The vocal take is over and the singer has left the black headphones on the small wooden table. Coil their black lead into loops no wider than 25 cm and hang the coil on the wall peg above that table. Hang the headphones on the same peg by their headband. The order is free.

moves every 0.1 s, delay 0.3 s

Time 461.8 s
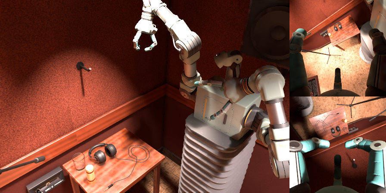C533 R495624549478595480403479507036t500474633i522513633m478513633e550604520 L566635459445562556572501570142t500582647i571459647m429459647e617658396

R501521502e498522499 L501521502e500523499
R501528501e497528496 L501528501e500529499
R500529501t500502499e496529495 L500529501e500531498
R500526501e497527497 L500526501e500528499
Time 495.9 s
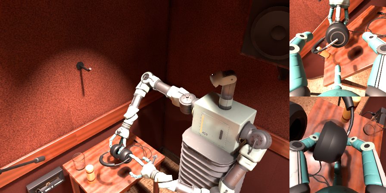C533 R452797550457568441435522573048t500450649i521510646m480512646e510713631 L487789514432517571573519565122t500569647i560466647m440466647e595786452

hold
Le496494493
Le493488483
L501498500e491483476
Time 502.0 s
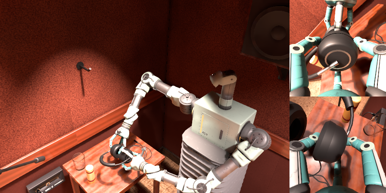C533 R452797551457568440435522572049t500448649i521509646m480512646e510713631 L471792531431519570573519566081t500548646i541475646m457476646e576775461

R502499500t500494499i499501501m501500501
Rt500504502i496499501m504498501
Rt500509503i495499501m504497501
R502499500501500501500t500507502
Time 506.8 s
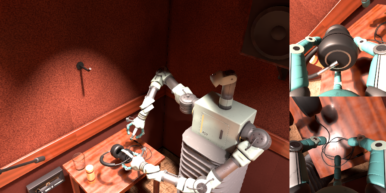C533 R481795577460589479523532592057t500463640i531518639m469518639e535711644 L471792531432519571573518566081t500548646i541476646m457476646e576774461

R527527504501530483500e481514491
R527527504501530483500e478510490
R526526504500529484500e474501487
R523523504500525486500e474496486
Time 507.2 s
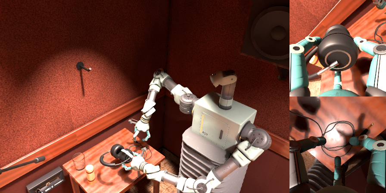C533 R491804581475597493562522575059t500463639i532519639m468519639e529715642 L471792531432519571573518566081t500548646i541476646m457476646e576774461

R520520504501521489500e477497487
R515514502501516492500e482498490
R511509501500511494500e487498492
R506504501
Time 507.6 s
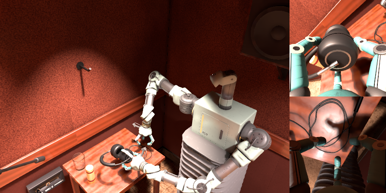C533 R500814582493600499587507549059t500463639i532519639m468519639e520715638 L471792531432519571573518566081t500548646i541476646m457476646e576774461

R503500501500502499500
R502499500
hold
hold
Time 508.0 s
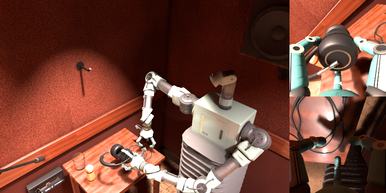C533 R504818583500600500593500537059t500463639i532519639m468519639e517714636 L471792531432519571573518566081t500548646i541476646m457476646e576774461

hold
hold
R501498500
hold
hold
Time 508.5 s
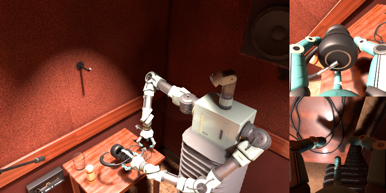C533 R504818583500600500593500537059t500463639i532519639m468519639e517714636 L471792531432519571573518566081t500548646i541476646m457476646e576774461

R501499500
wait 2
R501498499
R500500498500499498500t500504496i496498494m504498494
R499503495502497496500t500505494
R497508492504495493500i499499499m501499499
R495512488505493490500t500504499i494497499m506497499
R495515487505493488500t500498502i499499498m501499498
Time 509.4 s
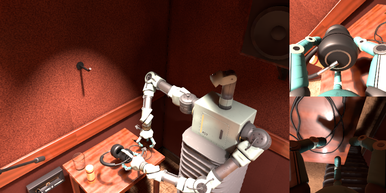C533 R504819582502600501593498538051t500466635i529517635m471517635e515715634 L471792531432519571573518566081t500548646i541476646m457476646e576774461

R496514487505494489500t500501500i500500499m500500499
R498514491504495492500t500504499i492495494m507496494
R500513495t500501498i501500499m499501499
R501511499i502501500m498501500
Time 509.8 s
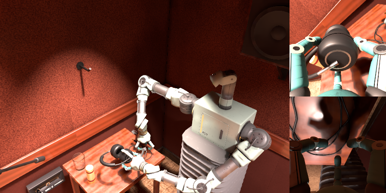C533 R502824578515599508588483545047t500467635i527516633m473515633e502717624 L471792531432519571573518566081t500548646i541476646m457476646e576774461

hold
hold
R501499500
hold
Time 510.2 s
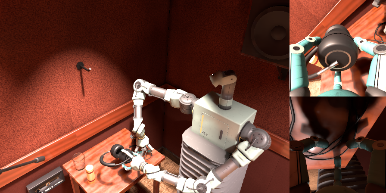C533 R501829577519598510586479547047t500469633i527515632m473516632e497719618 L471792531432519571573518566081t500548646i541476646m457476646e576774461

hold
R502499500
R501500500
R501502500
R501503500
R502503500
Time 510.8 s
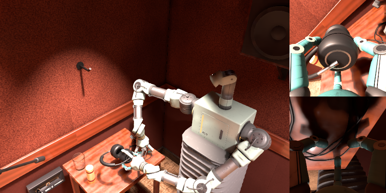C533 R501829577518598510586479547048t500468633i528516633m472516633e497719618 L471792531432519571573518566081t500548646i541476646m457476646e576774461

R502502500
R502502500
R502498500 L502498500500500500500
hold
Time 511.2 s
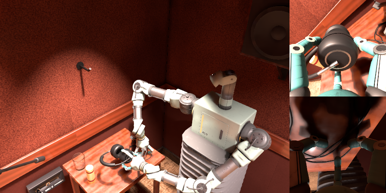C533 R501830577518598510586479547048t500469632i528516633m472516633e496719617 L471792531432519571573518566081t500548646i541476646m457476646e576774461

Rt500498501
hold
hold
hold
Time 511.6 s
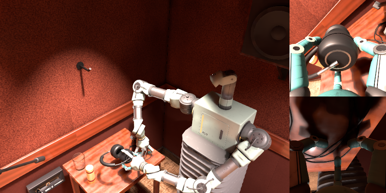C533 R501830577518598510586479547048t500468633i528516633m472516633e496719617 L471792531432519571573518566081t500548646i541476646m457476646e576774461

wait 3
R506499503499500501500
R510499505499500502500
R515499508499500502500
R515500508499500503500
R514500508498500504500
R512501506497500506500
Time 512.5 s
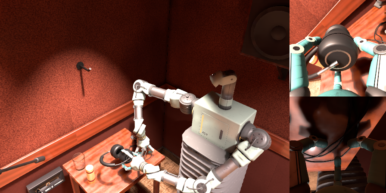C533 R503830578517598509586481547049t500467633i528516633m472516633e498719619 L471792531432519571573518566081t500548646i541476646m457476646e576774461

R510501505496500508500t500501500
R508502504495500509500
R506502503495500509500
R505501502496500507500
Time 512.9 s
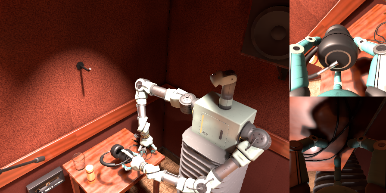C533 R507831581511599506587487548049t500467633i528516633m472516633e501718622 L471792531432519571573518566081t500548646i541476646m457476646e576774461

R504500500497500504500t500500501
hold
Rt500500502
hold
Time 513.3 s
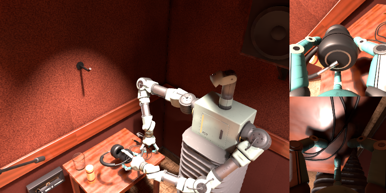C533 R509832581501600500588499548048t500468632i528516633m472516633e503718624 L471792531432519571573518566081t500548646i541476646m457476646e576774461

hold
Rt500504500i496498500m504497500
hold
Rt500503499i495498500m504498500 Lt499478496i472517491
Rt500506500i496498500m505498500
Rt500506500i496497500m505498500
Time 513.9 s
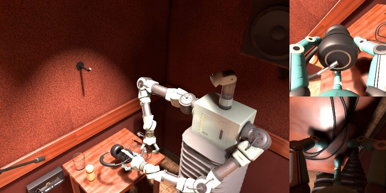C533 R509832581500600499588500548044t500470633i526515633m474515633e503718625 L471792531432519571573518566081t500548646i541476646m457476646e576774461

Rt500505500i496497500m504498500
Rt500503500i496497500m504497500
Rt500503500i496498500m504497500
Rt500503500i496498500m504497500
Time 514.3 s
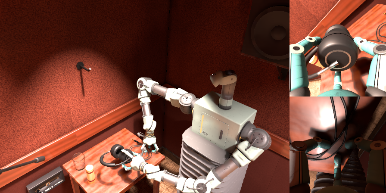C533 R509832581500600500588500548032t500476633i521512633m479512633e503718625 L471792531432519571573518566081t500548646i541476646m457476646e576774461

Rt500503500i496498500m505498500
Rt500504500i496498500m505498500
Rt500504500i496498500m505498500
Rt500504500i496498500m504497500
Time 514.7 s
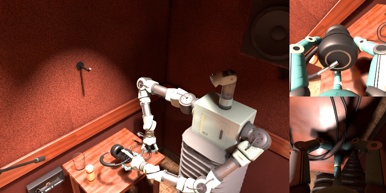C533 R509832581500600500588500548023t500480633i517510633m484509633e503718625 L471792531432519571573518566081t500548646i541476646m457476646e576774461

Rt500504500i496498500m504497500
Rt500504500i496497500m504497500
Rt500504500i496497500m505497500
Rt500505500i495497500m505497500
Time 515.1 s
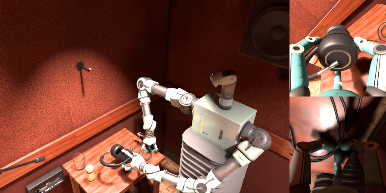C533 R509832581500600500588500548013t500484633i513507633m489506633e503718625 L471792531432519571573518566081t500548646i541476646m457476646e576774461

Rt500505499i495497499m505497499
Rt500501499i498499499m502499499
Rt500505496i493497495m507496495
Rt500508494i489495492m510494492
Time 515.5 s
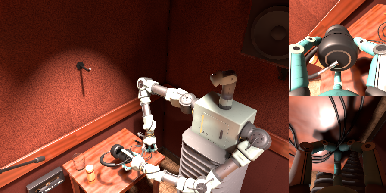C533 R509832581500600500588500548007t500488634i511506634m492504634e503718625 L471792531432519571573518566081t500548646i541476646m457476646e576774461

Rt500510494i488493491m513493490
hold
hold
hold
